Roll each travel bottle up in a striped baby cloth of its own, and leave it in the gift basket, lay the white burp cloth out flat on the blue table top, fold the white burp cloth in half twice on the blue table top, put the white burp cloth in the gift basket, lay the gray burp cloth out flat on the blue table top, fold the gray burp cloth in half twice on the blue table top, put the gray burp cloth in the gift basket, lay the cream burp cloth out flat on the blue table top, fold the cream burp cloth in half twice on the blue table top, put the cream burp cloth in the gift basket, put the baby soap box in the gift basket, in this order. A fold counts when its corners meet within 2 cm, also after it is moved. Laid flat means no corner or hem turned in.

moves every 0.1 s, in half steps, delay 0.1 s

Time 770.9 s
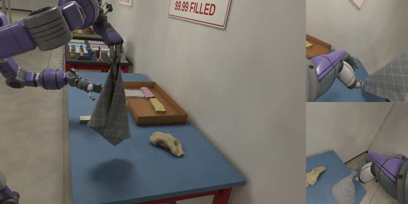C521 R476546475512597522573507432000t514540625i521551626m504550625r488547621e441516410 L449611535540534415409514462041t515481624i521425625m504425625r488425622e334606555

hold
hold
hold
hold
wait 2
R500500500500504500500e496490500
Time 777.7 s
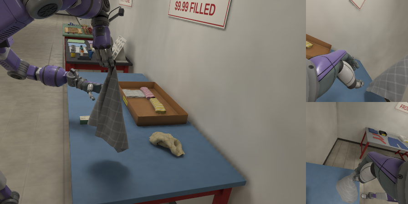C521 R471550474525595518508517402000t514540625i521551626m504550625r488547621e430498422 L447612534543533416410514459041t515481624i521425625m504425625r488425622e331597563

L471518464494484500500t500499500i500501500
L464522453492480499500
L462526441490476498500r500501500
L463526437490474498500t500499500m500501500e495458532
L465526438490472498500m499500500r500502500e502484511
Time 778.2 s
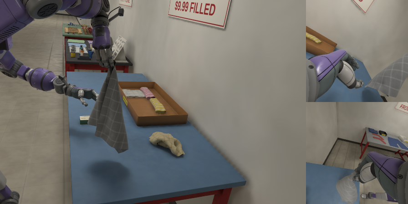C521 R471550474525595518508517402000t514540625i521551626m504550625r488547621e430498422 L439618521558527423419511442039t515480624i521426625m504426625r488426622e323591567

L472530436490472498500t501495500i500503500m500501500r500501500e501524481
L480530433488472498500t500498500i500502500m500502500r500501500
L492530435488472498500t500495499i500503499r500501500
L503526435491472497500t500501500i500499500
L513528435491472495500i500499500
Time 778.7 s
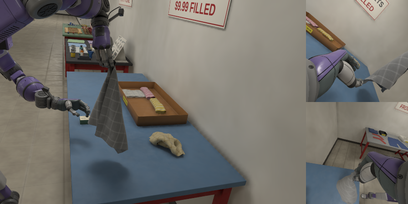C521 R471550474525595518508517402000t514540625i521551626m504550625r488547621e430497422 L435624506575519437435506424032t515476624i521429625m504428625r488427622e324604555

L522528436491472495500
L524528434491472495500
L527524433491474495500t500499500r500501500
L527522431493474495500t500499500i500501500
L529520434496476494500
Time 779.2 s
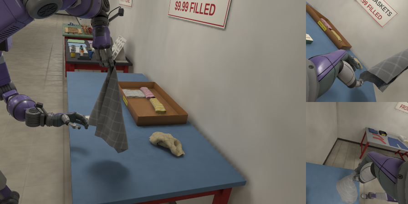C521 R471550474525595518508517402000t514540625i521551626m504550625r488547621e430497422 L442631489589511456456502410034t515478624i521428625m504428625r488428622e330620528

L527520439496478494500
L525516450495482496500i500499500
L521510461496486499500i500500501m500501500
L514506473499492497500
L507504488499496497500i500501500e515502488
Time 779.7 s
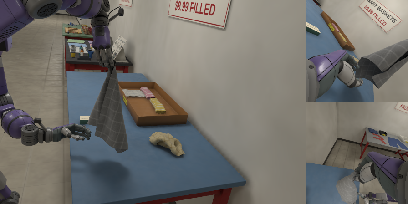C521 R471550473525595518508517402000t514540625i521551626m504550625r488547621e430497422 L448634477596506472472500404034t515477624i521428626m504429625r488428622e338624508

hold
hold
hold
hold
hold
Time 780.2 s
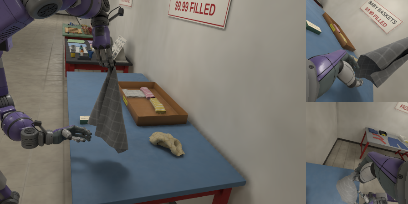C521 R471550474525595518508517402000t514540625i521551626m504550625r488547621e430498422 L449635476596505473473500404033t515477624i521429625m504429625r488428622e339624509

L501496498
L502492494500498500500t500499500i500501500r500501500
L505486493500496500500
L505482491500496500500r500501500
L510476491498494499500m500501500
L513474488499494497500t500499500i500501500m500502500r500501500e524498487
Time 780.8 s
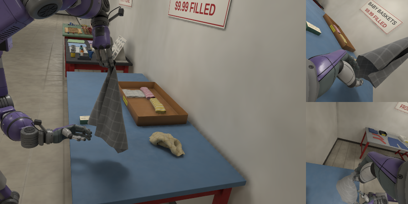C521 R471550474525595518508517402000t514540625i521551626m504550625r488547621e430498422 L450632474597505475475500403032t515476624i521430625m504429625r488429622e340624505

L517476487501494498500t500495499i500503499m500501500e537496499
L522480487501494498500t500498500i500502500m500502500r500502500e543494499
L526484488501494498500t500496500i500502500m500501500e538494490
L527488491t500500501m500502500
L528492493498496499500t500496500i500502500
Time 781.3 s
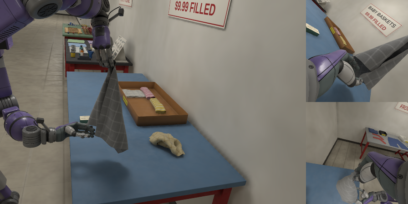C521 R471550474525595518508517402000t514540625i521551626m504550625r488547621e430497422 L455626471598503481481501402025t515473624i521433625m504432625r488432622e349623503

R500500500 L529494496t500501500i500499500m500499500r500501500e535494492
L527494495501498498500i500499500m500501500e538492501
L524498498m500501500e533492504
L518498498m500501500e526492503
L513500499e521494506
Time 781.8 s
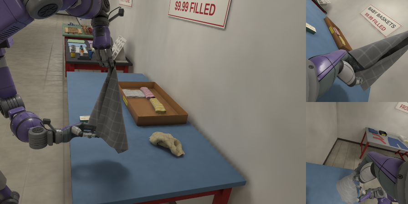C521 R471550474525595518508517402000t514540625i521551626m504550625r488547621e430497422 L462625471599502483483501401025t515473624i521433625m504433625r488433622e358621502

Le512496502
hold
hold
hold
hold
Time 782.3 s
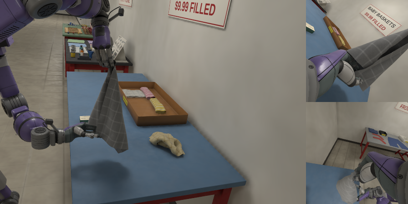C521 R471550474525595518508517402000t514540625i521551626m504550625r488547621e430497422 L463625470598502483483501402026t515473624i521433625m504433625r488433622e359620503

hold
L503498499t500499500i500501500m500501500r500503500
L505498498t500495499i500502500r500505500e515496506
L507498498t500498500m500502500r500502500e521494508
L507498498t500496500i500504500m500505500r500504500e519494507
L504498500t500497500i500504500e512498502
Li500504500m500504500
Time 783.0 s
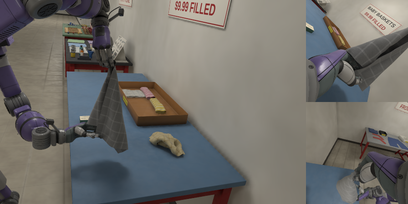C521 R471550474525595518508517402000t514540625i521551626m504550625r488547621e430497422 L465624470598502483483501401016t515469624i521437625m504438625r488438622e363619504

Lt500495498i500503499m500501499r500504500
Lt500499500i500502500m500502500r500502500
Lt500498500i500504500m500503500r500502500
Lt499499501
Lt500501500i500499500m500499500r500502500
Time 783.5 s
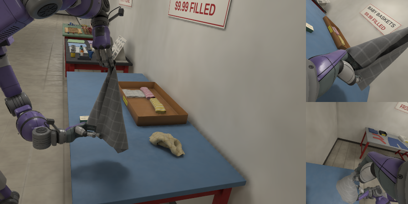C521 R471550474525595518508517402000t514540625i521551626m504550625r488547621e430498422 L465624470598502483483501402009t515466624i521441625m504441625r488441622e363619504

Lt500496499i500502499m500501500r500505500
Lt500499500i500501500r499500500
Lt500497500i500502500m500501500r500502500
Lt501492498i500504499m500502499r500502500
Lt500500501i500501500m500502500
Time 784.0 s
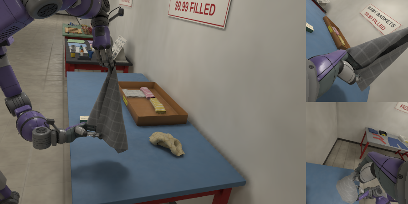C521 R471550474525595518508517402000t514540625i521551626m504550625r488547621e430498422 L465624470598502483483501402005t515463624i521443625m504442625r487444622e363619504

Lt499499501i500503501m500504501r500505500
Lt499499501r500505500
Lt500496500i500505500m500505500r500506500
Lt500496500i500506499m500506499
Lt500494500i500507499m500506500
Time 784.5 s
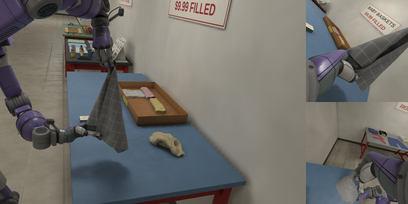C521 R471550474525595518508517402000t514540625i521551626m504550625r488547621e430498422 L465624470598502483483501402000t515461625i521447626m504447626r487452622e363619504

Lt500493499m500506499
Lt501492497m500502498
Lt502483495i499508497m500505497
Lt503477492i498511496m501507497
Lt503476492i498511496m501507497
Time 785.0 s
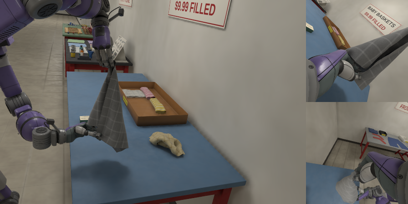C521 R471550474525595518508517402000t514540625i521551626m504550625r488547621e430498422 L465624470598502483483501402000t514461626i521450625m504450626r487453622e363619504

Li499512495
hold
hold
hold
hold
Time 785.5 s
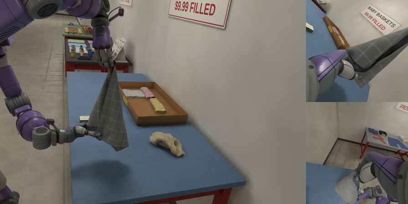C521 R471550474525595518508517402000t514540625i521551626m504550625r488547621e430498422 L465624470598502483483501402000t515460626i523451625m504450626r487453622e363619504

hold
hold
hold
hold
hold
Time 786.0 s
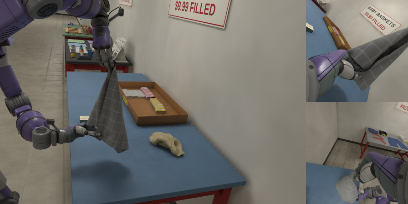C521 R471550474525595518508517402000t514540625i521551626m504550625r488547621e430498422 L465624470598502483483501402000t515460626i523451625m504450626r487453622e363619504

hold
hold
hold
hold
hold
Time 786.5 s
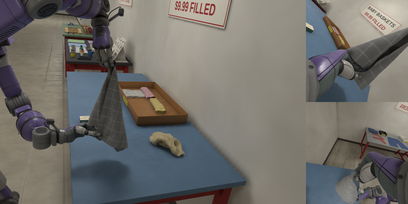C521 R471550474525595518508517402000t514540625i521551626m504550625r488547621e430498422 L465624470598502483483501402000t515460626i523451625m504450626r487453622e363619504

hold
hold
hold
hold
hold
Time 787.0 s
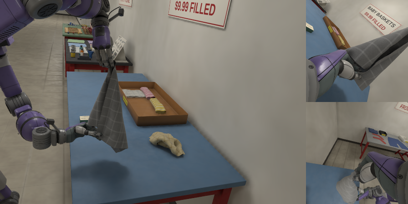C521 R471550474525595518508517402000t514540625i521551626m504550625r488547621e430498422 L465624470598502483483501402000t515460626i523451625m504450626r487453622e363619504

hold
hold
hold
hold
hold
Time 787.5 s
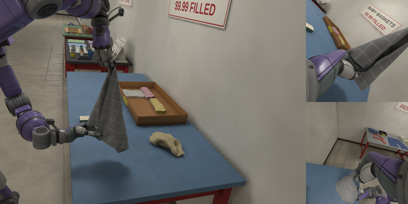C521 R471550474525595518508517402000t514540625i521551626m504550625r488547621e430498422 L465624470598502483483501402000t515460626i523451625m504450626r487453622e363619504

hold
hold
hold
hold
hold
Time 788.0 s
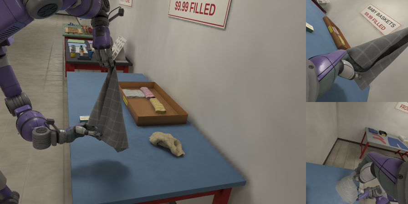C521 R471550474525595518508517402000t514540625i521551626m504550625r488547621e430498422 L465624470598502483483501402000t515460626i523451625m504450626r487453622e363619504

hold
hold
hold
hold
Lt502479492i497510496r500499500
Lt501489496i498502499m500501498r500495500
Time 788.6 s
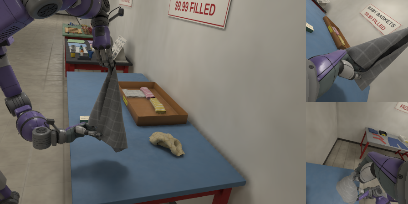C521 R471550474525595518508517402000t514540625i521551626m504550625r488547621e430498422 L465624470598502483483501402000t515460626i522451625m504450626r487453622e363619504

Lt500501498i499492501m500494499r500489501
Lt500505499i499489501m500491499r500492500
Lt501506499i499487501m500491500r500492500
Li500489500m500495500
Lt500502500i500498499m500499500
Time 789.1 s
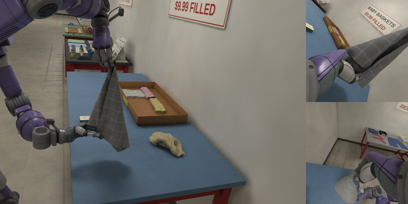C521 R471550474525595518508517402000t514540625i521551626m504550625r488547621e430498422 L465624470598502483483501402013t515466624i521437626m504440625r487440622e363619504

Li500502499
L498500499t500504500i500499499m500496500r500495500
L493500502t500505500i500496500m500495500
L491500501
hold
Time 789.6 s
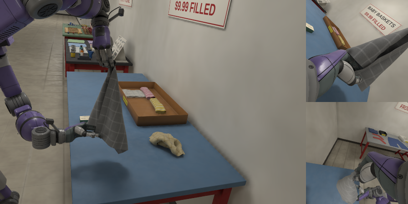C521 R471550474525595518508517402000t514540625i521551626m504550625r488547621e430498422 L464624470598502483483500402020t515471624i521436626m504436625r487435622e362620505

L500500500500498500500
hold
hold
L497500501
R500500500500498500500e492490504 L489502502m500499500r500499500
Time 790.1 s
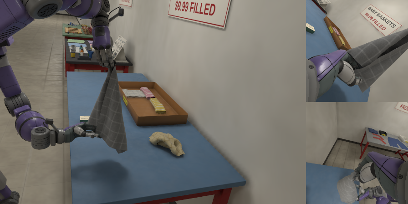C521 R471550474525595518508517402000t514540625i521551626m504550625r488547621e430498422 L464624470599502483483500401021t515471624i521435626m504435625r487435622e362620504

R501498498500496500500e491488501 L478506502t500502500i500498500m500498500r500498500
R501496498500494500500e494492498 L465508502
R503500499499492502500e497498490 L454512504i500498500m500498500r500498500
R503498497499486502500 L444512507t500503500i500497500m500497500r500497500
R505496498499482502500 L440512512i500498500m500498500
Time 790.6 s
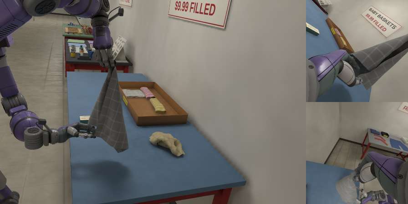C521 R472550473523595519514517402000t514540625i521551626m504550625r488547621e429496421 L454627471599502483483500401026t514474624i521433626m504432625r487432622e354622508

R506494496497476501500 L449508522500502500500t501503500i500497500m500497500r500497500
R508498496496472500500 L469504531500504500500
R508496496494468500500 L481500535500506500500i500499500m500499500e482496549
R508498495494468500500 L486498533500508500500
R508496495496470499500 L489496530501510503500
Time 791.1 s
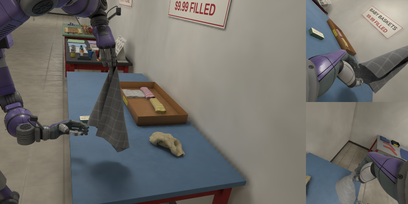C521 R473549472517596521539513409000t514540625i521551626m504550625r488547621e429496416 L445627478598503479479500402031t515476624i521430626m504430625r487429622e346622519

R508498496496470499500 L490498528501512503500
R508496496494470498500 L490498526501514503500
R508498496494468498500 L490496526501514503500
R507498498494468498500e496496482 L491496524500514504500
R507498498494468498500 L491496524500514504500
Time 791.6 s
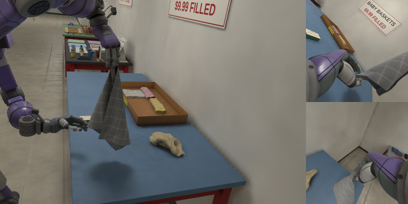C521 R475548471512597520563508423000t514540625i521551626m504550625r488547621e429496410 L442627485594506467467500405031t515476624i521430626m504430625r487429622e341619531

R508496496494470498500 L491496524501514503500
R507498498494470498500 L492496523501516503500t500501500i500499500m500499500
R507498498492470497500 L494496523501516503500
R506500500492468497500 L493496525501514503500
R506498500494468498500 L491496524501512503500
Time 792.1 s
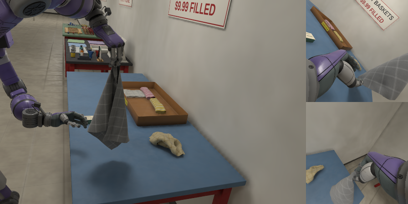C521 R477548471509598517582502443000t514540625i521551626m504550625r488547621e429497405 L440626491589509455455500411033t515477624i521429626m504429625r487429622e338614543

R506500500494470498500 L491496524501512503500
R506500502494470498500 L493496525501512503500
R505500504492470497500e498502482 L492496527501512503500
R505498504492470497500 L494496528503512503500
R506498502492468497500 L494494528503512503500
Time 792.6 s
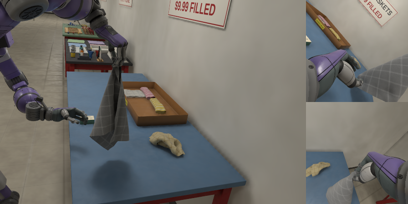C521 R478547471507599513595497468000t514541625i521551626m504550625r488547621e429498400 L437625497583512446445500416033t515477624i521429626m504429625r487429622e335606554

R506500502492470497500 L495496524501510503500
R506500502492470497500 L497496525501510503500
R505500504494470498500 L500496523501510503500e500470530
R506500502492470497500 L499496525502510501500
R506500502492470497500 L500496523502510501500
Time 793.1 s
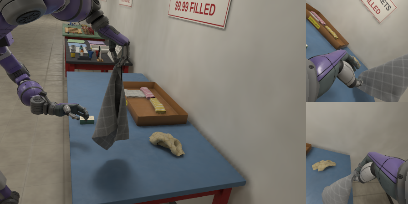C521 R480547472507600507600493499000t514541625i521551626m504550625r488547621e430500396 L436624504577515438437500422033t515477624i521429626m504429625r487429622e333599562

R505500504492468497500e499506485 L502496524501508503500
R503500503493470495500 L502496522499508502500
R504500501493470495500 L502496522502510501500
R504498501492470497500 L502494522502510501500
R506500502492470497500 L504496523502508501500
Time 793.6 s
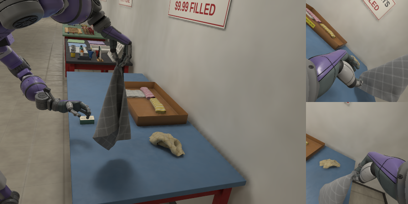C521 R481547472509600502596491527000t514541625i521551626m504550625r488547621e431503392 L437623509571516432431500428033t515477624i521429626m504429625r487429622e332593567

R505500504492470497500 L504496523501508503500
R503500503492470497500 L503496520501508503500
R504500501493474495500 L504496518500506500500
R504500501495476496500 L505498515500504500500
R502500501496482499500e500502496 L503498510500504500500
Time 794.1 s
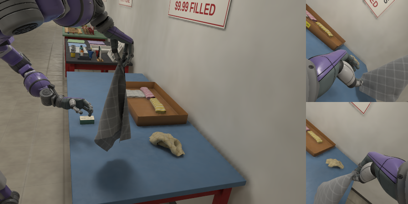C521 R482547473512599499586491550000t514541625i521551626m504550625r488547621e432506389 L438622514567517428427500432033t515477624i521429626m504429625r487429622e331589570

R502500501496488499500 L501498509
hold
L501500503
hold
hold
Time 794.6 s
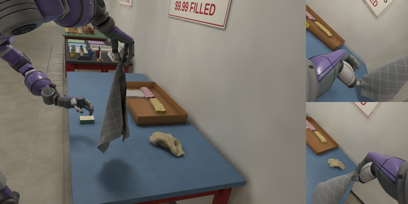C521 R482547473512599498584491553000t514541625i521551626m504550625r488547621e432506389 L438622515567517427426500432033t515477624i521429626m504429625r487429622e331588570

hold
R499500502498496499500
R501500503495490496500
R503500503494486493500
R503500503492482493500
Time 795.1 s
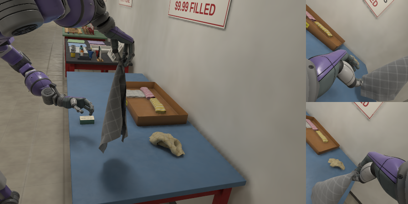C521 R483548473516599495580490560000t513541625i521551626m504550625r488547621e432506389 L438622515567517427426500432033t515477624i521429626m504429625r487429622e331588570

R503500503491478490500
R505500504489476490500
R505502504490474488500
R504502506490474488500
R504500506490474488500
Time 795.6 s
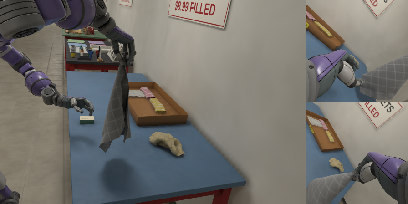C521 R484548474528596491563489577000t513541625i521551626m504550625r488547621e433508388 L438622515567517427426500432033t515477624i521429626m504429625r487429622e331588570

R504500508490474488500e500502496
R502500505492474486500
R502500505492474486500
R502502505492474486500
R500502506492474486500
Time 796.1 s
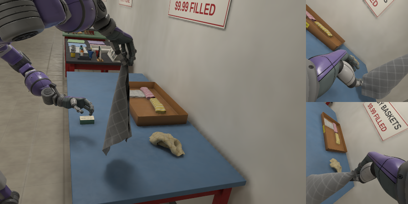C521 R486548476540591491544489589000t513541625i521551626m504550625r488547621e433509387 L438622515567517427426500432033t515477624i521429626m504429625r487429622e331588570

R498502506493474485500
R499502504493474485500
R497500503493474485500e497504490
R497502503494474483500
R497502503495476483500
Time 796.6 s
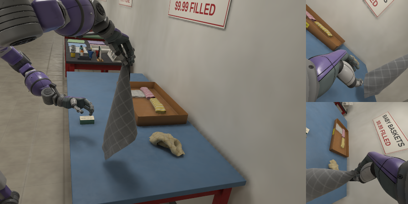C521 R486548477556583497518491598000t513541625i521551626m504550625r488547621e433511384 L438622515567517427426500432033t515477624i521429626m504429625r487429622e331588570

R496502505495474483500
R494500504495474483500
R494502504497474484500
R496502505497474484500
R495502507497474484500
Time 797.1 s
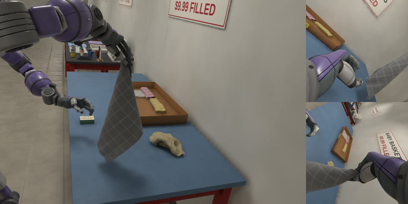C521 R485548479567573510493494600000t513541625i521551626m504550625r488547621e433515380 L438622515567517427426500432033t515477624i521429626m504429625r487429622e331588570

R495502507499474485500e499512487
R495502507499474485500e499512487
R496502505502472484500e499514487
R495504507502472484500
R495500507502472484500
